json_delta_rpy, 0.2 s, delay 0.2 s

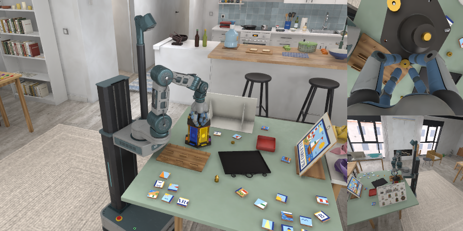R 320 256 991, -5 9 -99, 100 8 -4, 32, tips 0 -25 158, 26 0 157, 0 25 158, -25 0 157. Base. Camera 1040 -1070 1801, -51 73 -45, 82 57 0

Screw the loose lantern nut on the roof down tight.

{"arm": {"position": {"x": 0.5, "y": -0.5, "z": -11.7}, "grip": 0.21}}
